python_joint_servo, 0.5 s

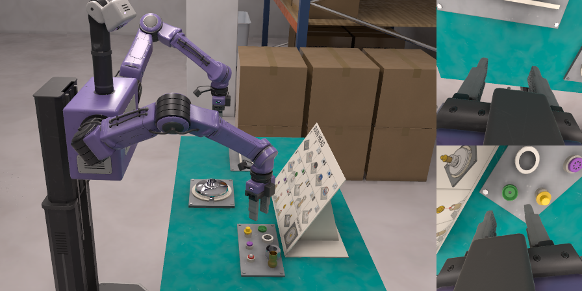R joints 124 19 30 84 -27 -64 89, 568 -185 62, 0 0 -100, -62 -78 0, 47. L joints 169 45 5 121 -33 -73 49, 418 326 157, 0 0 -100, 0 -100 0, 66. Torso joints 715. Base. Camera 473 -1591 937, -3 91 -42, 100 4 2
right.servo_j([2.160, 0.324, 0.531, 1.473, -0.466, -1.123, 1.553])
right.gripper.move(0.047)
left.servo_j([2.946, 0.789, 0.089, 2.113, -0.580, -1.273, 0.850])
left.gripper.move(0.066)
torso.move(0.715)
base.move(0.000, 0.000, 0.000)

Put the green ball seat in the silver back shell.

right.servo_j([2.091, 0.345, 0.530, 1.400, -0.485, -1.121, 1.441])
left.servo_j([2.944, 0.788, 0.090, 2.112, -0.580, -1.273, 0.850])
